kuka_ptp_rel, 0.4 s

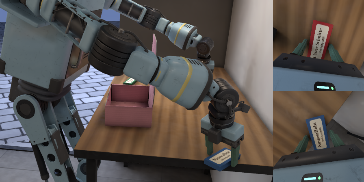R joints 80 36 -87 58 88 -57 -33, 594 -287 19, 15 21 -97, 80 -60 -1, 71. L joints 73 44 -76 59 60 -76 109, 540 475 18, -1 26 -96, 100 1 0, 72. Torso joints 489. Base. Camera 470 -1137 480, -15 94 -32, 98 18 5

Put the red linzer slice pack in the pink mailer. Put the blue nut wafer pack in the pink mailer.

R: PTP_REL {A1 0.01, A2 0.11, A3 0.00, A4 0.22, A5 -0.07, A6 0.02, A7 0.10}
R: GRIP(65.3)
L: PTP_REL {A1 -0.05, A2 0.05, A3 0.01, A4 0.10, A5 -0.03, A6 0.04, A7 0.02}
L: GRIP(66.4)
